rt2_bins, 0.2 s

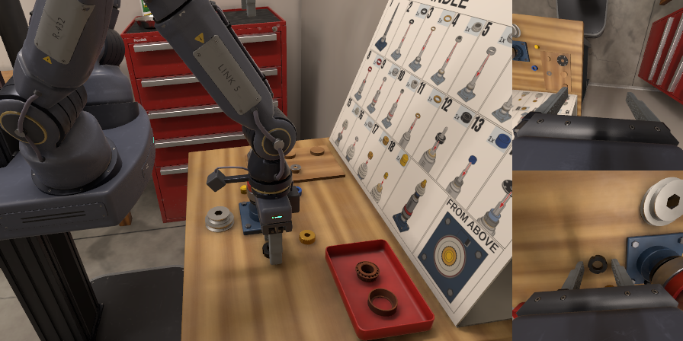R 413 -327 17, 0 0 -100, 1 100 0, 52. L 452 184 342, 0 0 -100, 0 100 0, 110. Base. Camera 337 -831 481, 9 85 -52, 99 -14 -5

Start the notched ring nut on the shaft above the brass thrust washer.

0 128 128 127 128 128 128 135 128 128 128 128 128 128 0 128 128 128
